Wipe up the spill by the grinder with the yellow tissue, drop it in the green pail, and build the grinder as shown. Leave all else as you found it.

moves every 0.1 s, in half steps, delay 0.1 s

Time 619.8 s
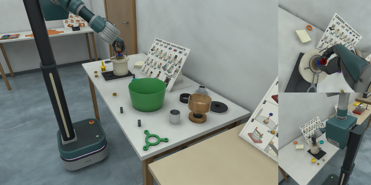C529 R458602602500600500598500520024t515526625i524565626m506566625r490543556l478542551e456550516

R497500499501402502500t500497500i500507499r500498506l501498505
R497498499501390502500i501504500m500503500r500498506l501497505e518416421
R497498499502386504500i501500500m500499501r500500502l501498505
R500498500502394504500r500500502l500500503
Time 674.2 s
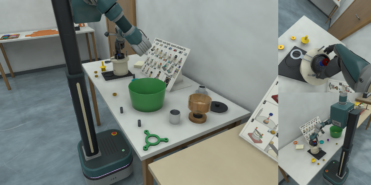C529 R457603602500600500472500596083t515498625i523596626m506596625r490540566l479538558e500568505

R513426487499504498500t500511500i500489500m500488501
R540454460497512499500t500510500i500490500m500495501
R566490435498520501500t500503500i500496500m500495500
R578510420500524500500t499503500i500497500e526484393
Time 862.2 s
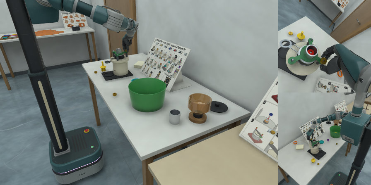C529 R472601607500600500450500587021t515529625i524566626m507565626r490540565l479539560e463535511

R497500499500492500500t501515494i499495497m499495496r500500497l500500498
R497498499500504500500t502524491i499490496m499490495l501500497
R496498500500508500500t502521492i499490497r500500497
R496498502499520498500t503521493i499489497m500489496r500500497l501501497
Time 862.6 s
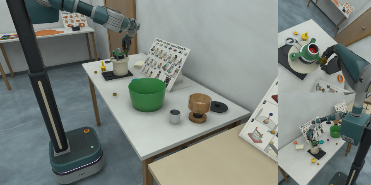C529 R472601606500600500449500586017t514533623i524565624m506565624r490540562l479539557e463535511

R496498502499536498500
R496498502499550498500m500489496r500500497l500500498e507486470
R498498501499558498500t505522492m499488496r500501497l500500498
R500498500501562497500
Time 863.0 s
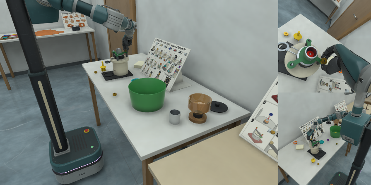C529 R472601606500600499474501596017t511532623i524564624m507565624r490540560l479539554e464534507

R498498501502562499500
R496498502500556500500t509521492r500501498l500501498
R496498502500544500500
R498498501499526498500t513521492m500489495
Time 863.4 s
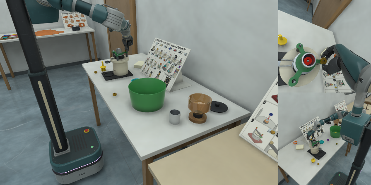C529 R472601606500600500517500599016t508533623i525564624m506564624r490542557l479540552e464533502

Ri497490497r499501499l500501499
hold
R496498502500500500500
R495498503
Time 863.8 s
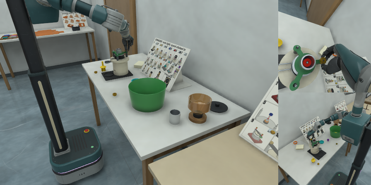C529 R472601606500600500521500598015t512533623i524565625m506562623r490542556l478541551e464534502

Rt511522492m499492497r500501500
R495498503500502500500
R495498503500512500500
R493498504500524500500
R493498504499534498500i497487496m500494497
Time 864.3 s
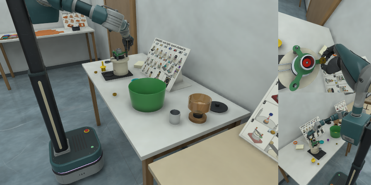C529 R473601606500600500526500596015t512533623i524565625m506560623r490543556l478541551e463535502

R493498504499538498500
R491498505500536500500
R491498505500528500500t512522492m500497499
R489498505500516500500
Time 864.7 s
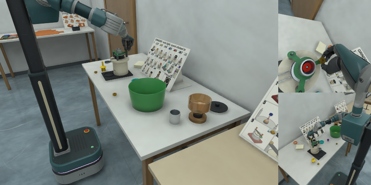C529 R473601606500600500550500587012t512534623i523566625m506557621r490543556l478541551e461540502

hold
hold
R488498508500498500500t509514495i499490497m500499500
R488496508500496500500t503504499i500497499m500499500
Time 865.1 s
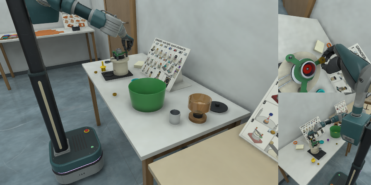C529 R473601606501600500554500584011t512535623i523566625m506557622r490543556l478541551e461540503

R490496507501492502500t500499500i500501500m500501500
R489498505501486502500t501499500i500502500m500502500
R491498505501470502500t502499500i500502500m500503500
R490500503499450503500t502499500i500503500m500503500
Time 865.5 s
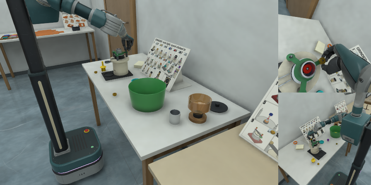C529 R473601606501600500547500588016t510532623i523567625m505559622r490543556l478541551e462538502

R492500502499436503500t503494500i500505500m500506501r500499502l500499501e520456503
R492500502501430502500t504492500m501510502r500497503l500499503e520454512
R496500500501430502500t504493501i500501500m501509503r500498506e514466520
R498498501501432502500t502497501i500498500m501508502r500500504l501499506
